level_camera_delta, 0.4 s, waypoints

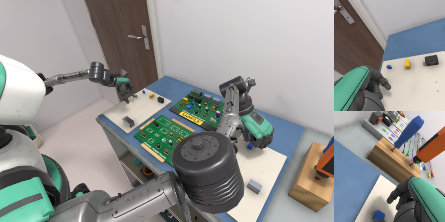R 259 491 375, 0 100 -1, 71 0 -70, 21, tips 15 21 124, 15 71 125, 7 44 74, -10 40 66, -21 39 59. L -230 464 676, 14 99 -3, -25 0 -97, 29, tips 15 -17 124, 15 -78 126, 6 -44 74, -10 -40 67, -22 -39 60. Base. Camera 551, -6 64 76, 100 10 0

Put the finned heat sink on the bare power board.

R500500500500500500501t500500500i500500500m500500500r500500500l500500500 L502515375508558516501t500501500i500501500m500500500r500500500l500500500 B500500500
